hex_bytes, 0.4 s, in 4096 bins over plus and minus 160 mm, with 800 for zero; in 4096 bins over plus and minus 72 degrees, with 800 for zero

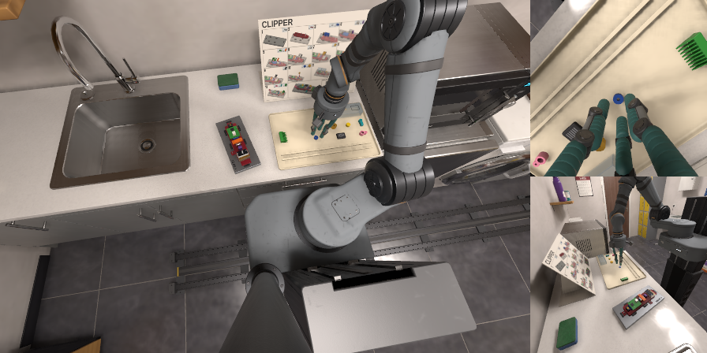R 213 714 471, 0 100 0, -99 0 -15, 27. Base. Camera 767, 0 93 36, 100 0 0

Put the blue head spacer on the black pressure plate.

8007FE8DC800800800CA9800800800
